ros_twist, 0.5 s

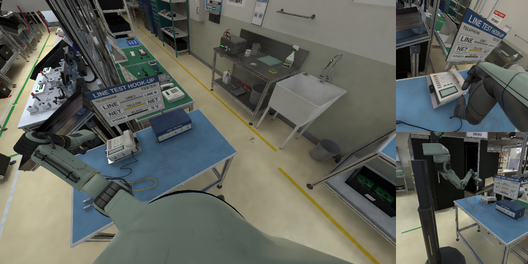R 612 477 267, 7 11 -99, 86 -51 0, 9, tips 22 36 128, 23 77 130, 8 53 89, -14 48 80. Base. Head -12 50. Camera 106 -15 875, 63 -13 -77, -20 -98 0

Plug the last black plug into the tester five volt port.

twist: {linear: {x: 0.001, y: -0.002, z: 0.000}, angular: {x: 0.00, y: 0.00, z: 0.00}}
gripper: {position: 0.010}
thumb: {thumb_x: 0.000, thumb_y: 0.000, thumb_z: 0.000}
index: {index_x: 0.000, index_y: 0.000, index_z: 0.000}
middle: {middle_x: 0.000, middle_y: 0.000, middle_z: 0.000}
ring: {ring_x: 0.000, ring_y: 0.000, ring_z: 0.000}
cmd_vel: {linear: {x: 0.050, y: 0.003}, angular: {z: 0.251}}
head: {pan: 0.00, tilt: 0.00}
